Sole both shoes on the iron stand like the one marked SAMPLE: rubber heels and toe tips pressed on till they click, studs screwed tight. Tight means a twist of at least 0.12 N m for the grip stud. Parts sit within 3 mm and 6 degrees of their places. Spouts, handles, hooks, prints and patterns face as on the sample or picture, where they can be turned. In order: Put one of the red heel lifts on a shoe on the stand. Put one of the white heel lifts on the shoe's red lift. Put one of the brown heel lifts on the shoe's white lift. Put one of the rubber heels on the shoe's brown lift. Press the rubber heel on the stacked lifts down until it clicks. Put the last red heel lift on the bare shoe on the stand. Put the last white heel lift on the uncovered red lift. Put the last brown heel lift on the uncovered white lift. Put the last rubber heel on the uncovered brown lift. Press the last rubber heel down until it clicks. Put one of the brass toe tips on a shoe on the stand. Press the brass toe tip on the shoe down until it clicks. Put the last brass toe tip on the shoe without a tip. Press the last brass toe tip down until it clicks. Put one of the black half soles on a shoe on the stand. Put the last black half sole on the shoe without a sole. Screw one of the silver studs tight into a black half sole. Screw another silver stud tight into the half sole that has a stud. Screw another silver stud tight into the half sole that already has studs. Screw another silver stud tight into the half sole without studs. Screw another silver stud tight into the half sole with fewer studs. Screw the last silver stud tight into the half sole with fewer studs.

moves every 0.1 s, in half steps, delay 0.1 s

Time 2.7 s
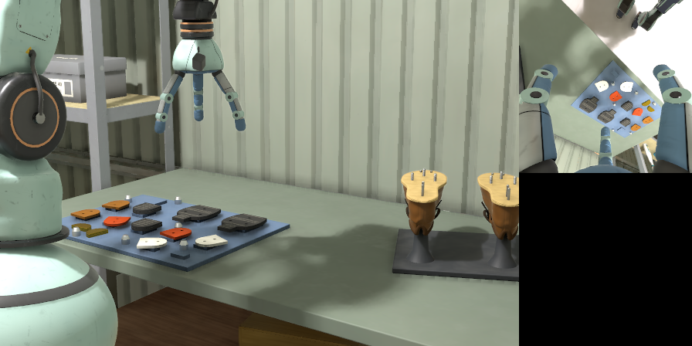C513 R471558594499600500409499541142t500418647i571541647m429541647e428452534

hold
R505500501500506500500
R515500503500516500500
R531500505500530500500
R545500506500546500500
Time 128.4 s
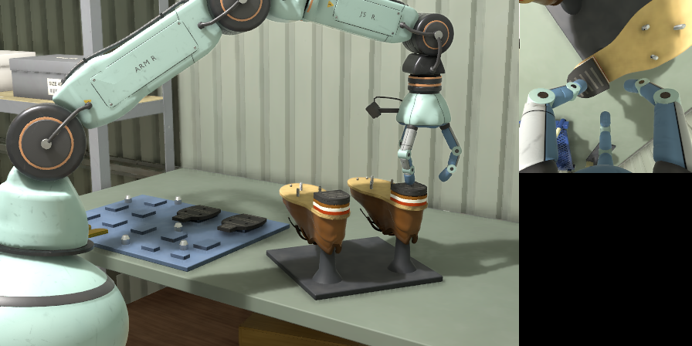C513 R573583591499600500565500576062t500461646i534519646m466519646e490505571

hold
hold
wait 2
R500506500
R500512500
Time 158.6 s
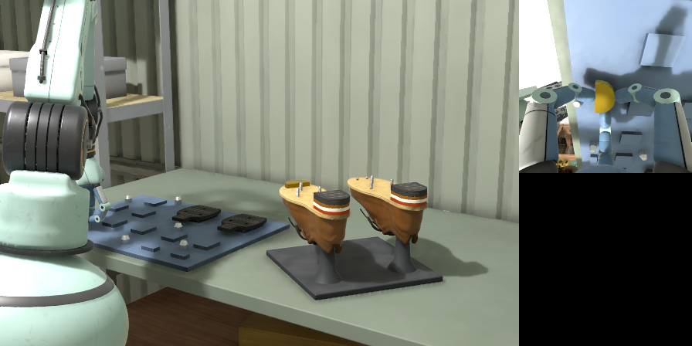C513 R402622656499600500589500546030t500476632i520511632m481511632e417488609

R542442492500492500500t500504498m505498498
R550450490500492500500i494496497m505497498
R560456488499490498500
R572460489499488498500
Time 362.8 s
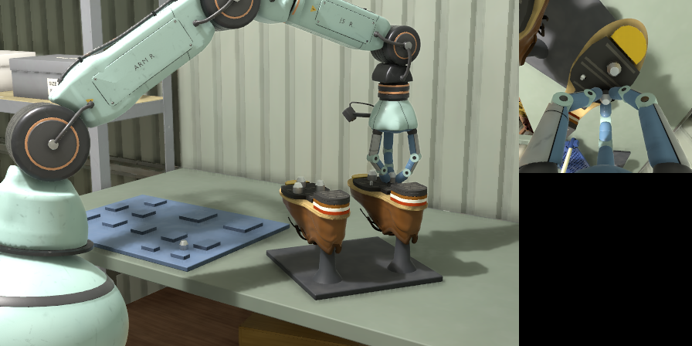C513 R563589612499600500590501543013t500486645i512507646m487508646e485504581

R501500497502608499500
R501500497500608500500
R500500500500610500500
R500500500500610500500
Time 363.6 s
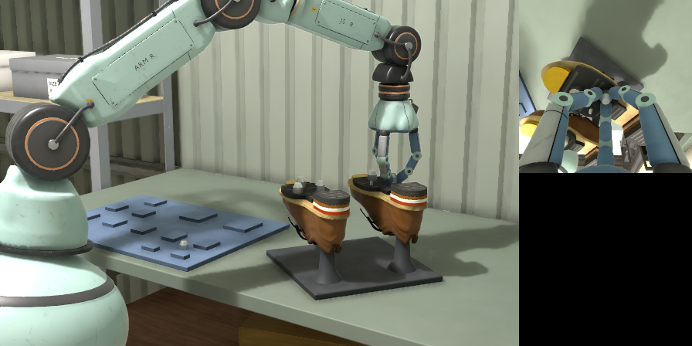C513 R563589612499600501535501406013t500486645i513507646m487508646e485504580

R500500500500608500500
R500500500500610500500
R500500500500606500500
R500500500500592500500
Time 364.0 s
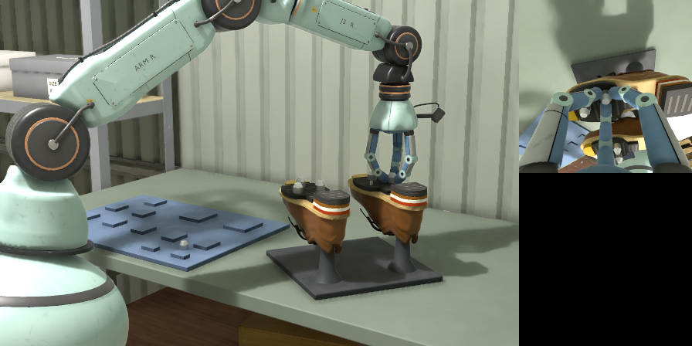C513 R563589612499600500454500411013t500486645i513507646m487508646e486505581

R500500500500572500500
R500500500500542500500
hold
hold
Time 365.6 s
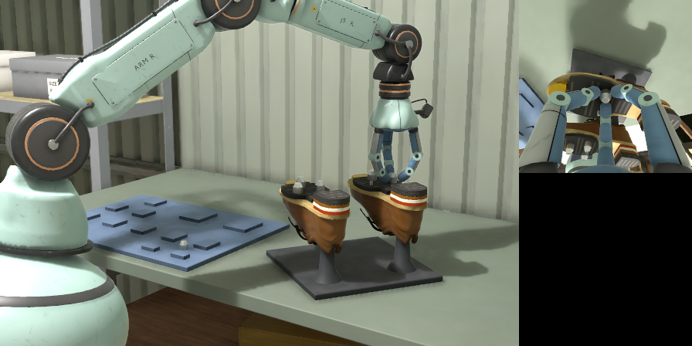C513 R563588612499600501520501402020t500482646i516509646m484509646e485504580

R499500498500390500500
R500500500500390500500
R500500500498392501500
R500500500498392501500
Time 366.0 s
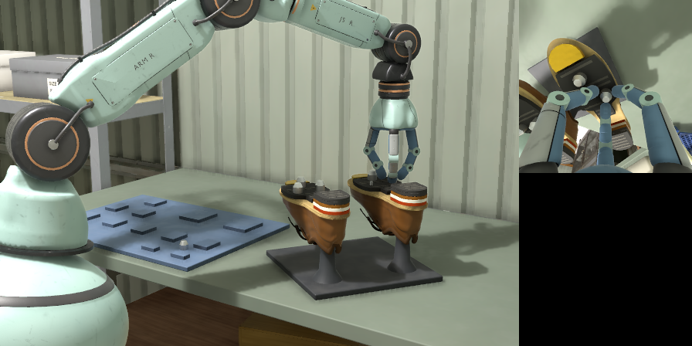C513 R563588612499600501586501448023t500480647i517510646m483510646e485504580

R500498500500390500500
R502498499500390500500
R501500497500390500500
R500500500500392500500
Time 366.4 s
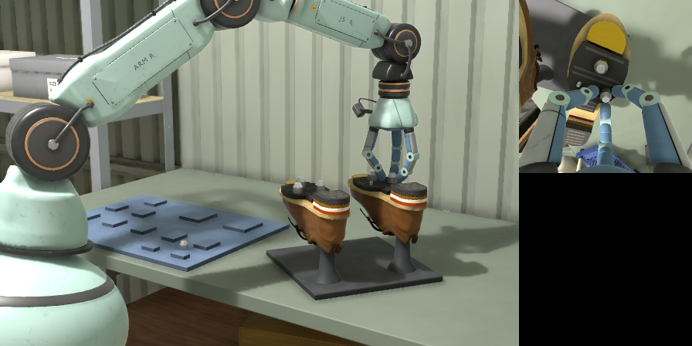C513 R563587612500600500596500528023t500480647i517510646m483510646e485504580

R500500500500390500500
R500500500498392501500
R500500500498390501500
R500500500500392500500
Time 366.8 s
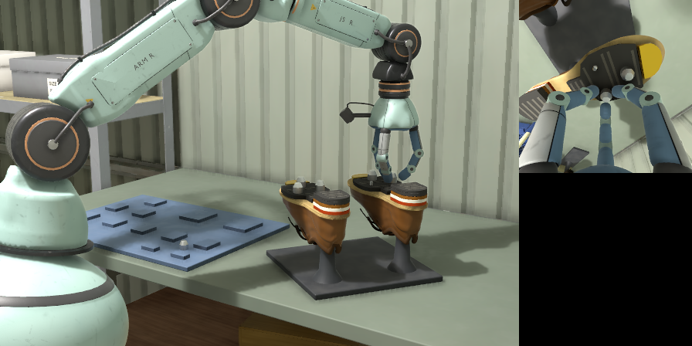C513 R563587612499600500543500590023t500480647i517510646m483510646e485504580

R500500500500392500500
R500500500500390500500
R500502500500390500500
R502502499500390500500
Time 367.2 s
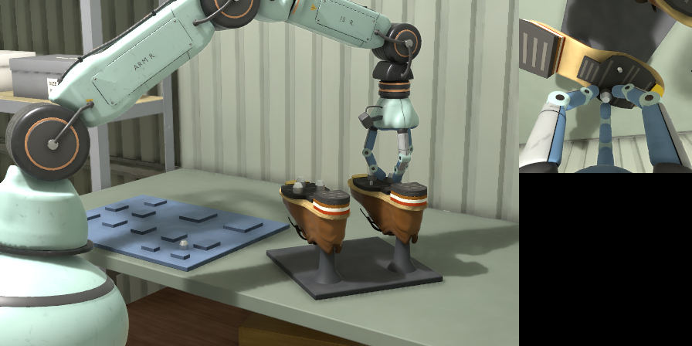C513 R563588612499600500463499593023t500480647i517510646m483510646e485504580

R501500502498392501500
R501500502498392501500
R500502500500394500500
R500502500500408500500
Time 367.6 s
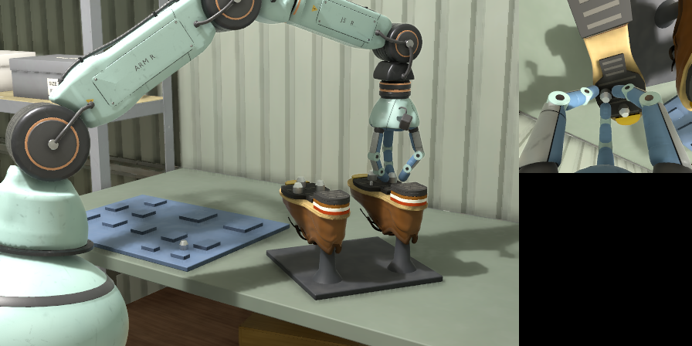C513 R563588612499600500406499535023t500480647i517510646m483510646e486505581

R500500500500426500500
R500500500500458500500
hold
hold
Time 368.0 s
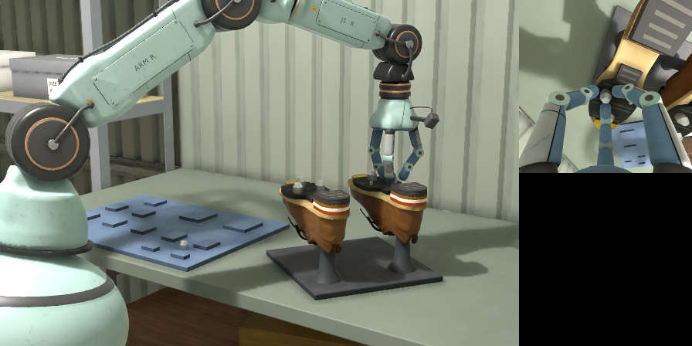C513 R563588612499600500402499482023t500480647i517510646m483510646e486504581

hold
R500500500500504500500t500505500i496498500m504498500
R500500500500510500500
R500500500500512500500t500505500i496498500
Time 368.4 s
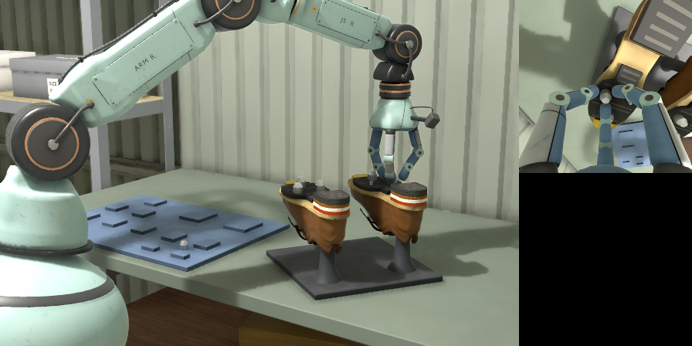C513 R563588612499600500402499482022t500481647i517510646m484510646e486504581

R500500500500514500500t500505500i496498500m499500500
R500502500500528500500t500501500i496497500m499500500
R500502500500548500500t500503498i496498498m505497498
R500502500500576500500t500508496i490494494m511493495
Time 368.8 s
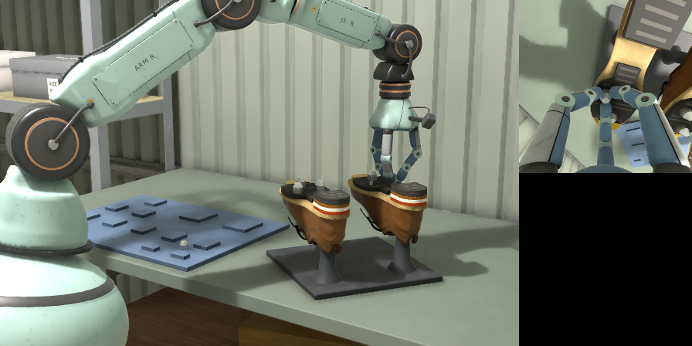C513 R563588612499600500400499497016t500485647i513508647m485509647e486504581

R500500500500598500500t500510494i488493492m513492493
R500500500500606500500t500510495
R500500500502606499500t500511495i486493492m513493493
R500500500500608500500t500511494i485492491m514492492
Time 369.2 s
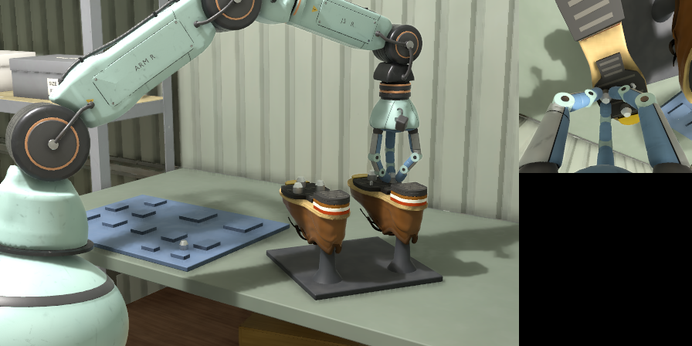C513 R563588612499600500420499560013t500487646i513507646m487508646e486505580

R500498500500608500500t500512494i484492490m514491492
R500500500500608500500
R498500501500608500500
R500498500500608500500
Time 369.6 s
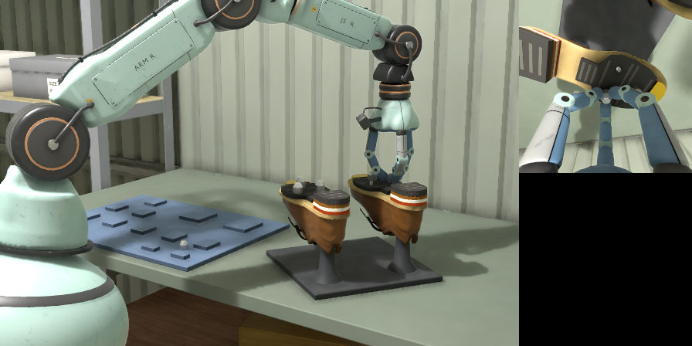C513 R563588612499600500490500600012t500487646i513507646m487508646e486504580

R500498500500608500500
R500500500500608500500
R500500500499610498500
R500498500499610498500
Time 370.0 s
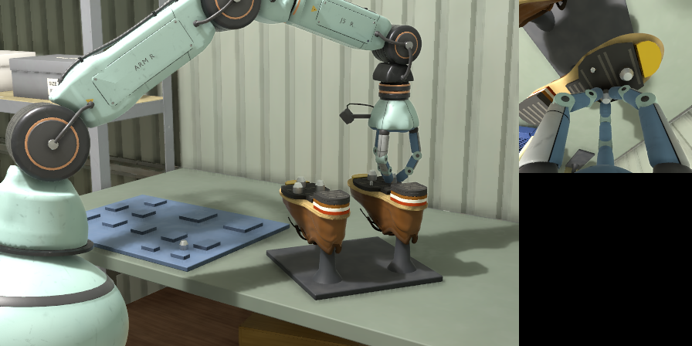C513 R563588612499600500566500575012t500487646i513507646m487507646e486504580

R500498500502608499500
R500500500502606499500
R502500499500610500500
R502500499500608500500m515493492
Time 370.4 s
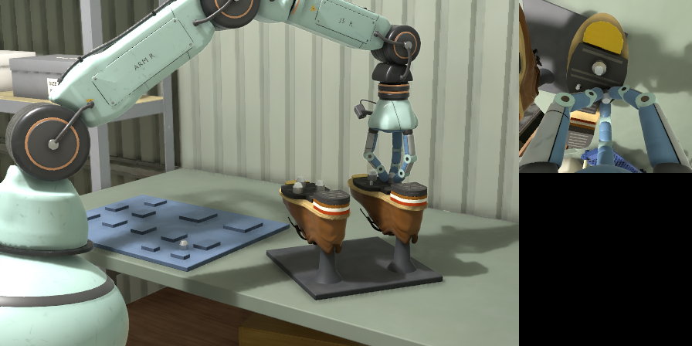C513 R563588612500600500600500502012t500487646i513507646m487507646e485504581

R502500499500608500500
R500498500500608500500
R502500499502610499500
R502500499502610499500
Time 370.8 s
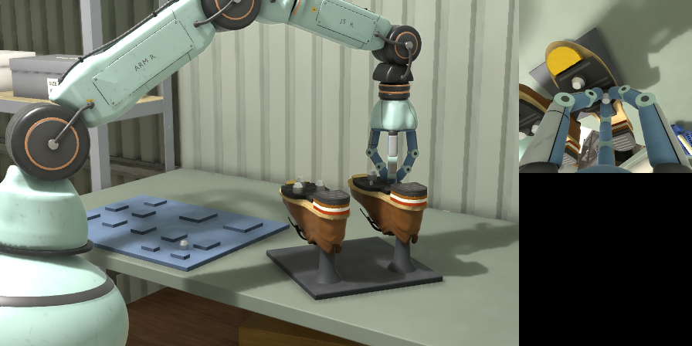C513 R563588612499600500570501428012t500487646i513506646m487508646e486505581

R502498499500608500500
R502500499500608500500
R499500498499608498500
R499500498500608500500
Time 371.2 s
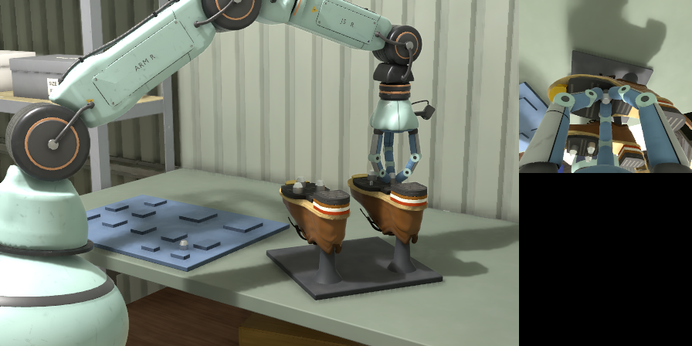C513 R563588612499600501494501400012t500487646i513507646m487508646e486505581

R501500497500604500500
R501500497500592500500
R499500498500572500500
R499500498500542500500
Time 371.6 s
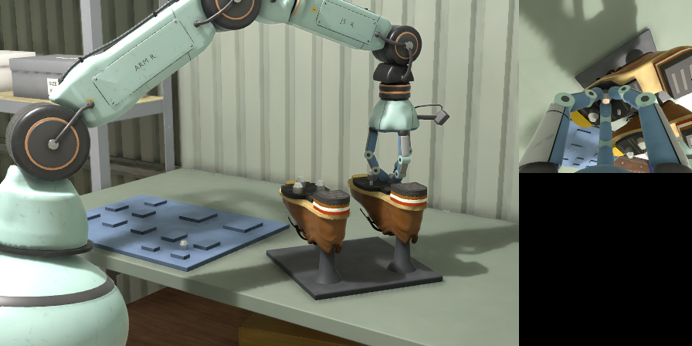C513 R563588612499600500426500433012t500487646i513506646m487508646e486504581

R500500500500514500500
hold
hold
R499498498500494500500t500506497i491496496m508496496
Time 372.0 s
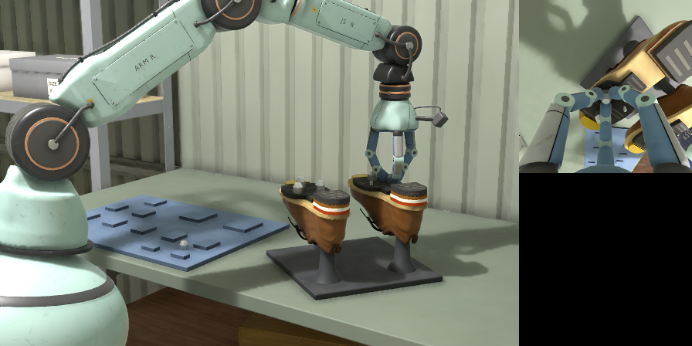C513 R563588612499600501415500448012t500487646i513506646m487508646e486504581

R499498498500488500500t500501500i499500500m501500500
R500498500500472500500t500498500i502501500m498501500
R500498500498450501500t500496500i503502500m497502500
R500498500498422501500
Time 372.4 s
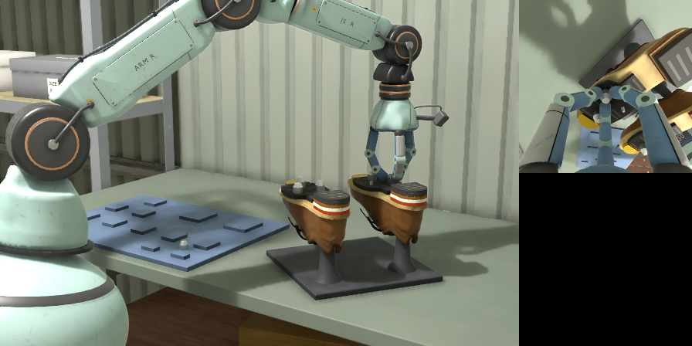C513 R563588612499600501421500439015t500485647i514507646m485508646e486504580

R498498501500402500500i502501500
R498498501500394500500t500498500
R499498498500392500500i501501500
R500500500500390500500t500498500
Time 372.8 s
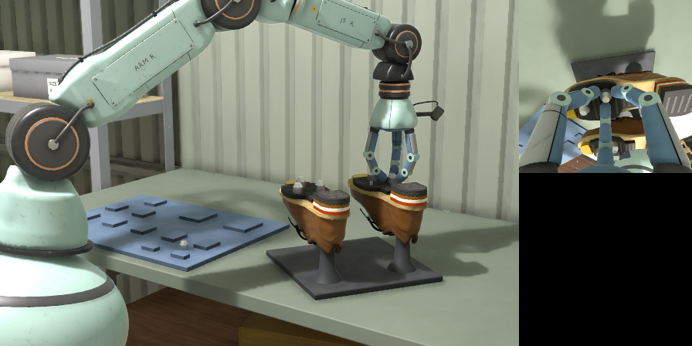C513 R563588612499600500478500403021t500482646i516509646m483509646e485504581

R500500500500390500500
R500498500500392500500
R499498498500392500500m499501500
R499500498500390500500
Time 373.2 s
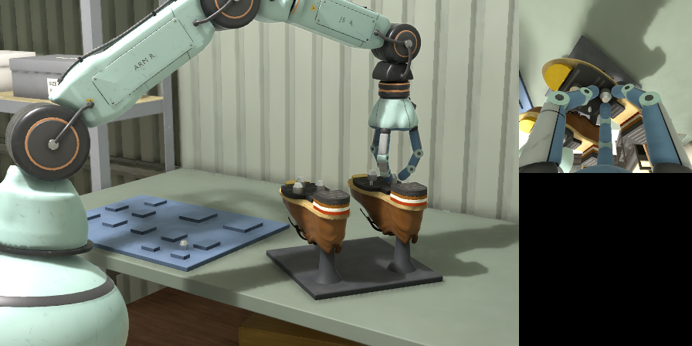C513 R563588612500600500557500418023t500480646i517509646m483509646e485504581

R500500500498390501500
R500500500498392501500
R500500500501392502500
R500500500501392502500
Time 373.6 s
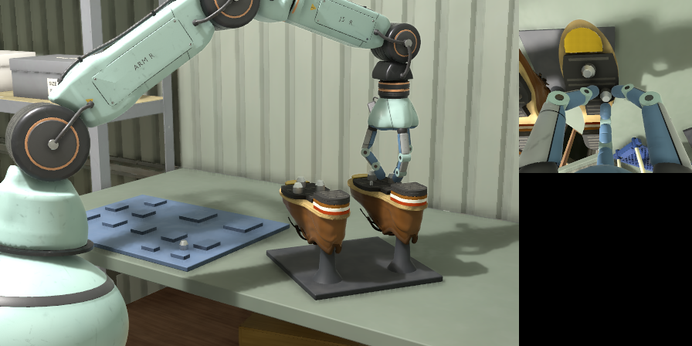C513 R563588612500600500599500488024t500480646i517509646m482510646e485504581

R500500500500392500500
R500500500500392500500
R500500500500390500500
R502500499500390500500
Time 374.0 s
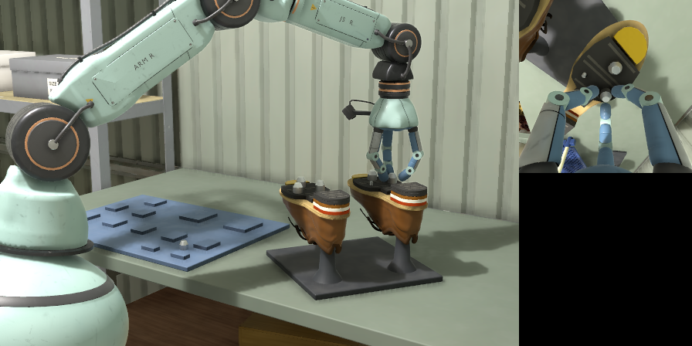C513 R563587612499600501577500564024t500480646i517509646m482510646e485504580

R502500499498392501500
R500500500498390501500
R500502500500390500500
R500502500500392500500
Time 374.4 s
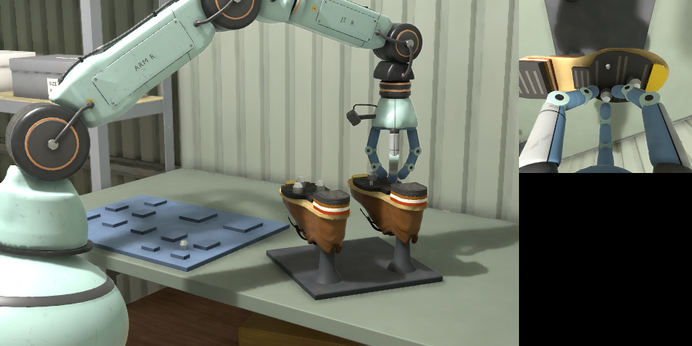C513 R563588612499600500503500600024t500480646i517509646m482510646e486504580

R500500500500392500500
R501500502500390500500
R500502500500392500500
R500502500500390500500
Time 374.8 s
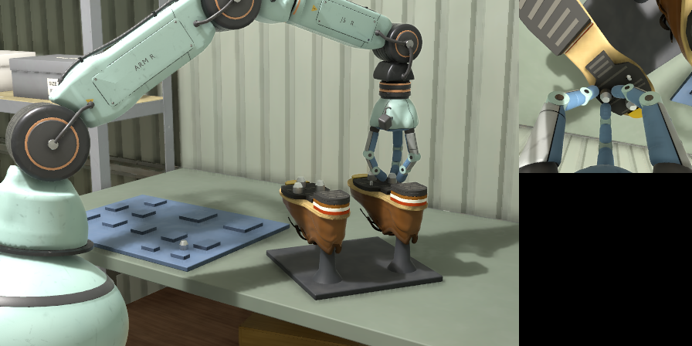C513 R563588612499600500429499570024t500480646i517509646m482510646e486504580

R500502500500394500500
R500502500500408500500
R500502500500426500500
R501500502500458500500
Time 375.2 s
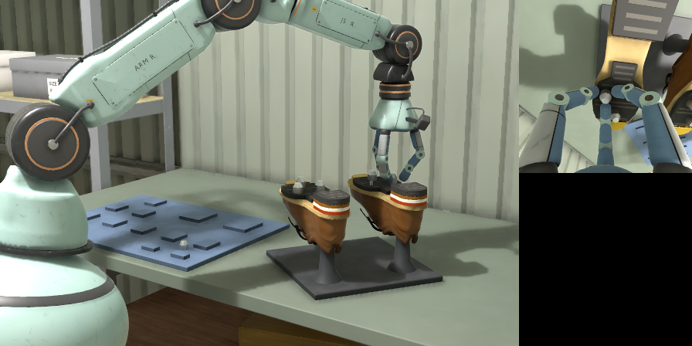C513 R563588612499600500400499499024t500480646i517509646m482510646e486504580

hold
hold
hold
hold
R499500498500504500500t500504500i496498500m503498500
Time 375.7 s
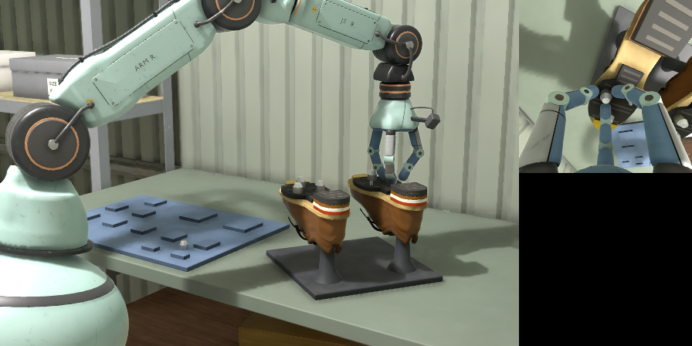C513 R563588612499600500402499481024t500480646i517509646m482510646e486505581

R499500498500510500500
R500500500500512500500t500504500m503498500
R501500502500514500500t500504500i496498500m504498500
R500500500500528500500t500504500i500501500m504498500
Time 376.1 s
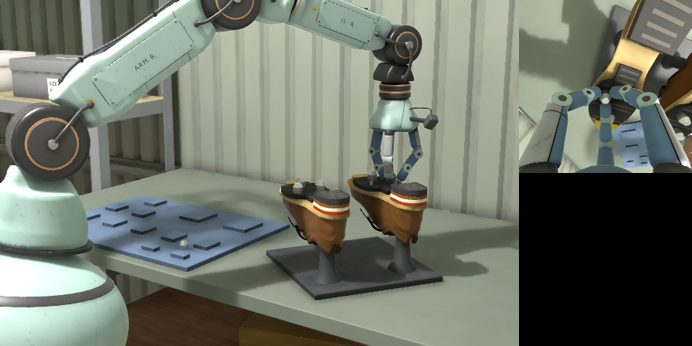C513 R563588612499600500401499486017t500484646i514508646m485509646e486504580

R500500500500548500500t500502500m499500500
R500500500500576500500t500504498i493496497m505496497
R500502500500598500500t500508495i487493493m511493493
R500500500500606500500t500512493i482490490m516490490
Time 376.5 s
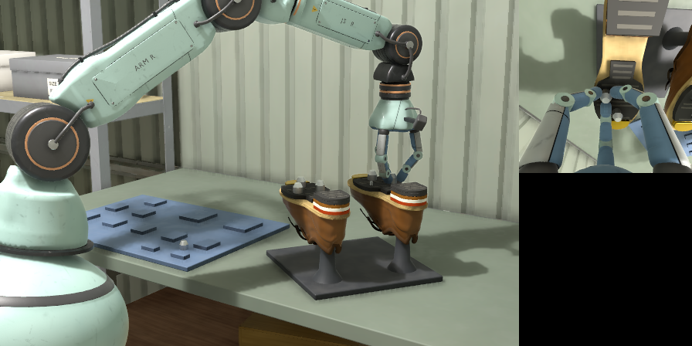C513 R563588612499600500403499524016t500486647i514508647m486509647e486505580

R500500500500606500500i484491490
R500500500500608500500
R500500500499608498500m513490492
R500500500499610498500
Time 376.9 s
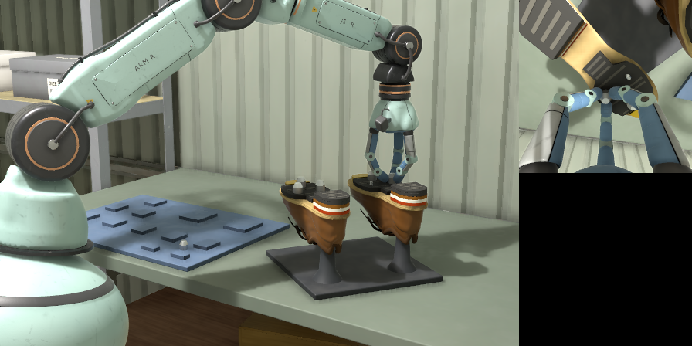C513 R563588612499600500450499587012t500486646i512507646m488509645e486505580

R500498500502608499500
R502498499502610499500
R502500499500608500500
R500500500500606500500
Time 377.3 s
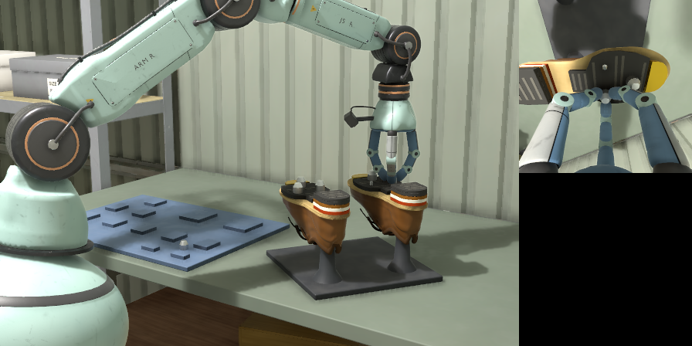C513 R563588612500600500531500595012t500486646i512507646m488508645e485504580

R500500500500608500500
R499500498500608500500
R499500498500608500500
R500500500500608500500
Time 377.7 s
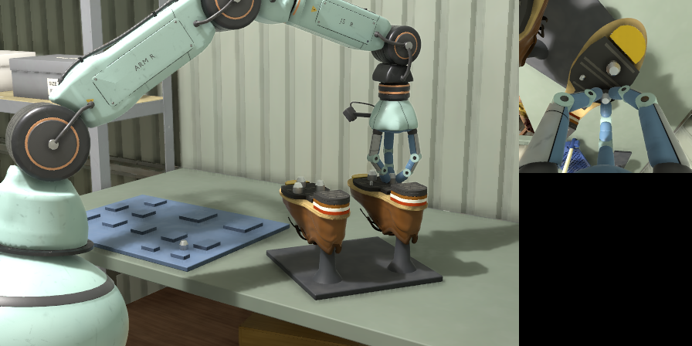C513 R563589612499600500591501542012t500486646i512507646m488508645e485504581

R499500498502608499500
R499498498502608499500
R500498500500608500500
R500500500500608500500
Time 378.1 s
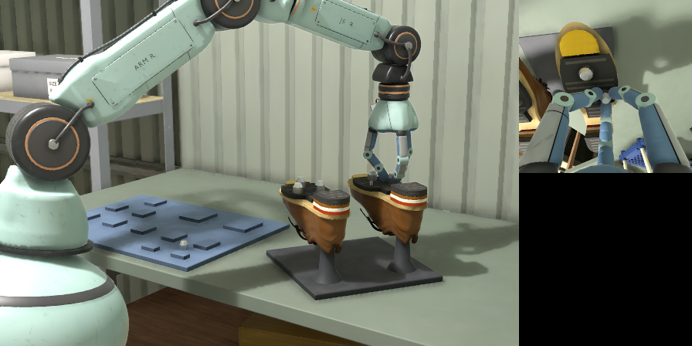C513 R563589612499600501593501462012t500486646i512507646m488508645e485504580

R499500498500608500500
R500500500500608500500
R500500500500606500500
R500500500500608500500
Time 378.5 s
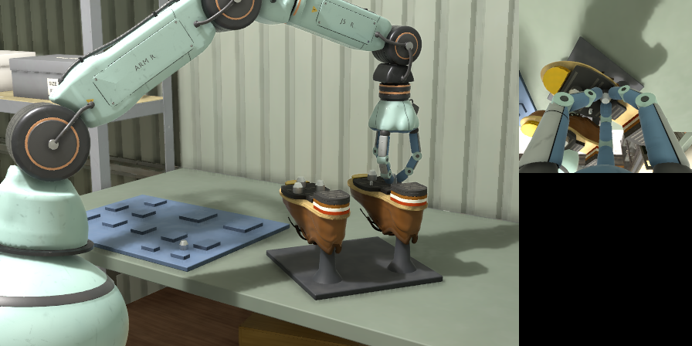C513 R563589612499600500535500406012t500486646i512507646m488508645e486505581

R500500500500608500500
R500500500500610500500
R500500500499606498500i485492491m512489492
R500500500499590498500
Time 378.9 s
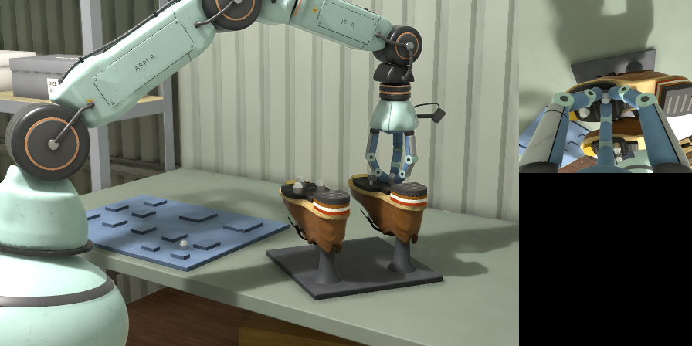C513 R563589612499600500454500411012t500486646i512507646m488508645e486505581

R500500500500574500500
R500500500500542500500
R500500500500512500500
R500500500500502500500t500508496i491494495m508493495
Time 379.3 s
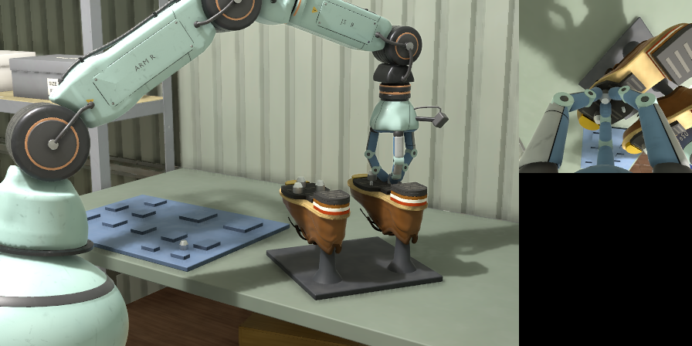C513 R563589612499600500415499447012t500486646i512507645m487507645e486505581

hold
Rt500506497i493495497m506495497
R501498502500496500500t500502499i497498499m502498499
R501498502500488500500t500499500i501501500m499500500
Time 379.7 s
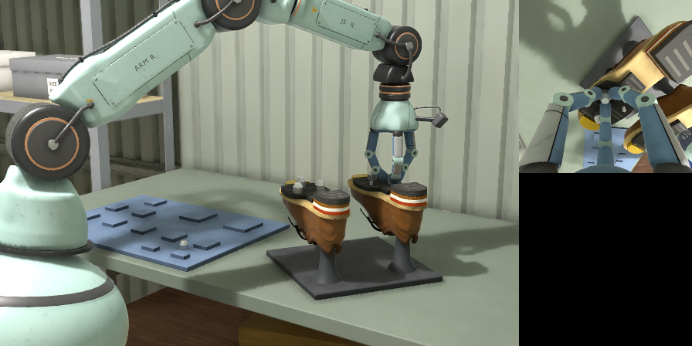C513 R563589612499600500415499447013t500485646i512507646m487508646e486505581

R500498500500472500500t500497500i502501500m498501500
R500498500500452500500
R500498500500428500500
R498498501500408500500
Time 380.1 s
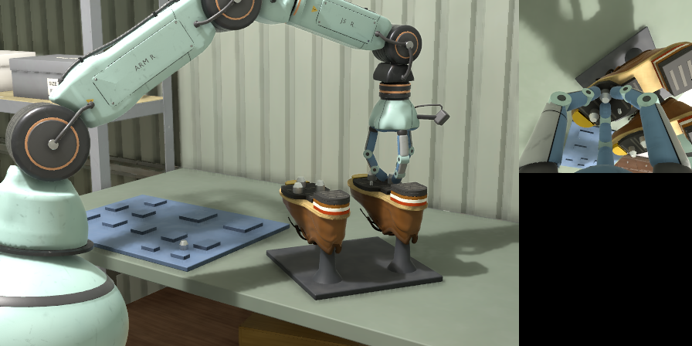C513 R563588612499600500434500425018t500483646i514509646m485509646e486505581

R498500501500400500500t500499500i502501500m499501500
R500500500500396500500t500498500
R500498500500396500500i502501500
R500498500500396500500
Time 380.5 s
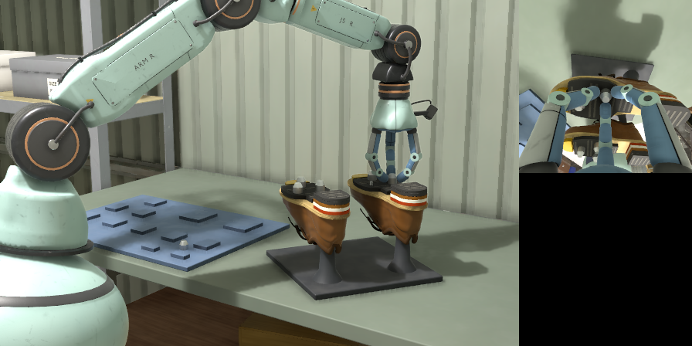C513 R563588612500600500503500400021t500481646i516509646m484509646e485504581

R500500500500396500500m499501500
R500502500500396500500m499501501
R499502498498396501500t500499501
R499502498498396501500
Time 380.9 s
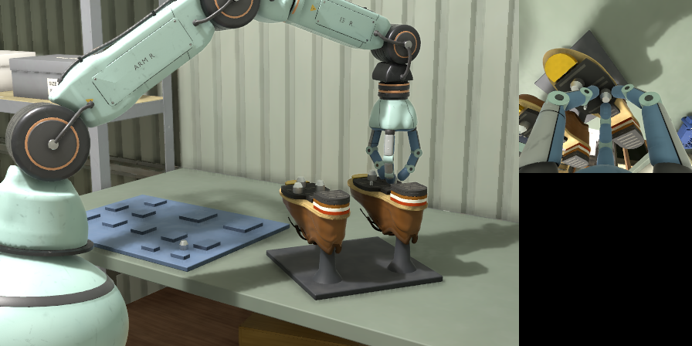C513 R563588612500600500573500432023t500480646i517510646m483510646e485504581

R500502500501396502500i501500500
R500500500501398502500
R500500500500410500500
R500500500500430500500
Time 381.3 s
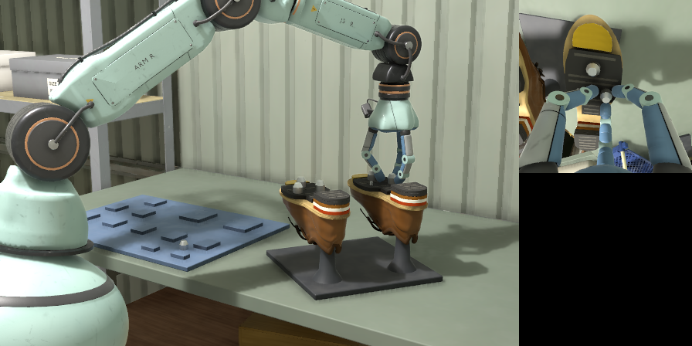C513 R563588612499600500600501503024t500479647i517510646m483510647e485504580

R500500500500460500500
hold
hold
R500500500500504500500t500506500i496498501m505497500
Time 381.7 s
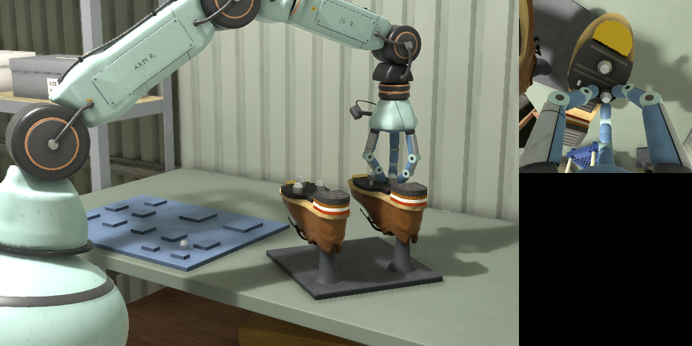C513 R563588612499600501596500528024t500479647i517510646m483510647e485504580

R500502500500508500500
R500502500500510500500t500506500i496498500m505497500
R500500500500514500500t500506499i494497499m505497499
R500500500500528500500t500503499i496498498m503498498
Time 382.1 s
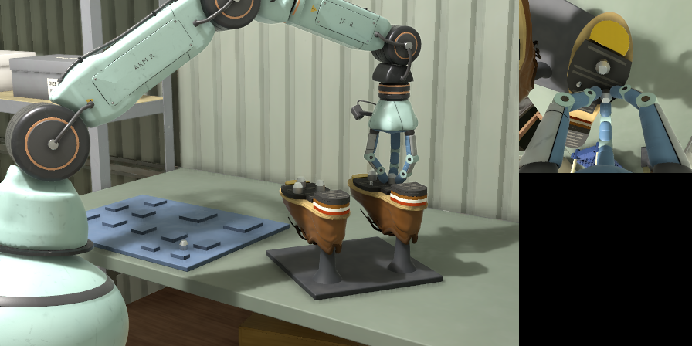C513 R563589612499600500598501522016t500485647i515508647m487508647e485504580

R500500500500546500500t500507496i490494494m509494494
R500500500500570500500t500512493i484491490m515491490
R501500502500592500500i485492491m514491492
R501498502500600500500t500512494i484491491m515491491
